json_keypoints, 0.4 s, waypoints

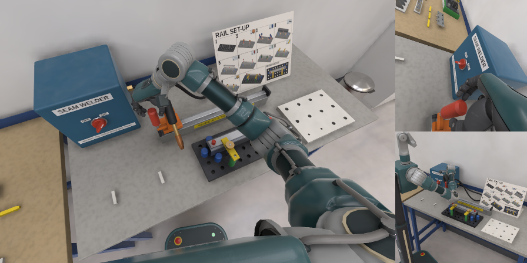R 496 83 220, 0 -1 -100, 27 96 -1, 42, tips 15 18 124, 23 75 125, 7 76 126, -10 40 66, -21 39 60. Base. Head -9 59. Camera 121 -12 701, 50 -8 -86, -15 -99 0
{"arm": {"points": [496.1, 85.3, 340.1, 488.0, 53.6, 220.6, 504.6, 113.3, 219.7], "thumb": [15.2, 18.3, 124.5], "index": [23.5, 74.9, 125.5], "middle": [6.6, 75.6, 125.5], "ring": [-9.9, 39.8, 65.7], "little": [-21.5, 38.9, 59.7]}, "base": [0.0, 0.0, 0.000], "head": [-0.150, 1.035]}

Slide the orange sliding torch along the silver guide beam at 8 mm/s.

{"arm": {"points": [495.0, 86.5, 340.3, 487.0, 55.1, 220.8, 503.4, 114.5, 219.9], "thumb": [15.4, 18.0, 124.8], "index": [23.5, 75.0, 125.5], "ring": [-9.9, 39.7, 65.6], "little": [-21.3, 38.9, 59.8]}, "base": [0.1, 0.1, 0.000]}
